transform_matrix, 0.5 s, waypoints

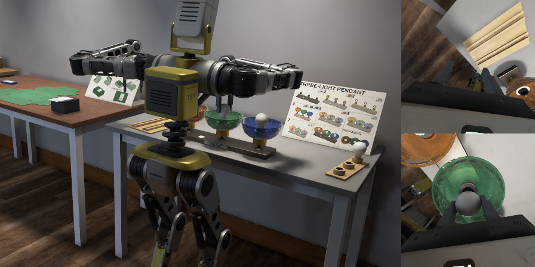R 332 3 168, 0 0 -100, 95 -32 0, 53. L 250 469 197, 0 0 -100, 60 -80 0, 66. Base. Camera -1179 -831 599, 81 51 -30, 54 -84 5
right matrix: 0.324 0.946 0.004 0.332 0.946 -0.324 0.002 0.003 0.003 0.003 -1.000 0.168; gripper: 0.053
left matrix: 0.802 0.598 -0.003 0.250 0.598 -0.802 -0.002 0.469 -0.004 0.000 -1.000 0.197; gripper: 0.066
base: 0.000 0.000 0.000

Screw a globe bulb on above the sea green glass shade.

right matrix: 0.921 0.390 0.004 0.333 0.390 -0.921 -0.001 0.003 0.003 0.003 -1.000 0.167; gripper: 0.049
left matrix: 0.802 0.598 -0.004 0.250 0.598 -0.802 -0.002 0.469 -0.004 -0.001 -1.000 0.197
